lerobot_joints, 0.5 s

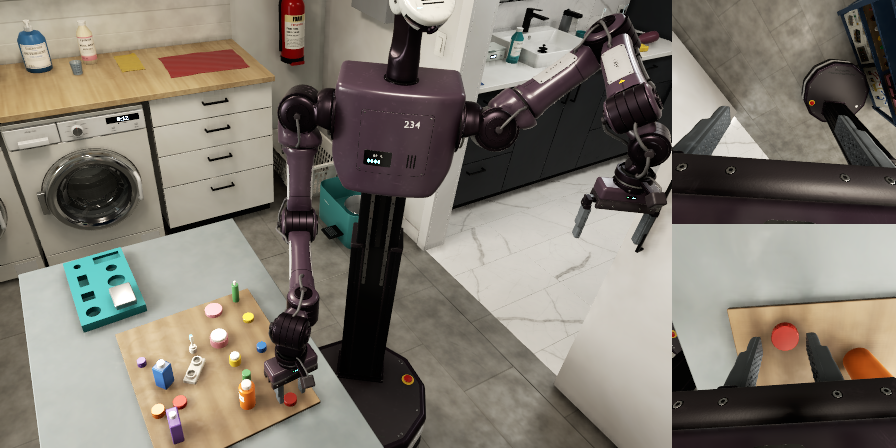R joints 8 -1 -11 84 21 -92 132, 490 -173 43, 0 0 -100, 62 -79 0, 45. L joints 23 135 -16 120 -77 41 109, 308 451 451, 0 0 -100, 0 -100 0, 110. Torso joints 912. Base. Camera 1217 -49 1085, -80 -5 -60, -10 99 5
{"right_j1.pos": 8.3, "right_j2.pos": -0.9, "right_j3.pos": -11.0, "right_j4.pos": 84.0, "right_j5.pos": 20.8, "right_j6.pos": -92.2, "right_j7.pos": 132.1, "right_grip.pos": 41, "left_j1.pos": 22.6, "left_j2.pos": 135.1, "left_j3.pos": -16.3, "left_j4.pos": 120.1, "left_j5.pos": -77.1, "left_j6.pos": 41.2, "left_j7.pos": 109.2, "left_grip.pos": 100, "t1.pos": 911.7, "forward.pos": 0.0, "left.pos": 0.0, "turn_left.pos": 0.0}

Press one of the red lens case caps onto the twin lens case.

{"right_j1.pos": 8.3, "right_j2.pos": -0.9, "right_j3.pos": -10.6, "right_j4.pos": 83.9, "right_j5.pos": 20.6, "right_j6.pos": -92.2, "right_j7.pos": 131.8, "right_grip.pos": 41, "left_j1.pos": 22.5, "left_j2.pos": 135.1, "left_j3.pos": -16.3, "left_j4.pos": 120.1, "left_j5.pos": -77.1, "left_j6.pos": 41.2, "left_j7.pos": 109.2, "left_grip.pos": 100, "t1.pos": 911.7, "forward.pos": -0.2, "left.pos": 0.1, "turn_left.pos": 0.0}
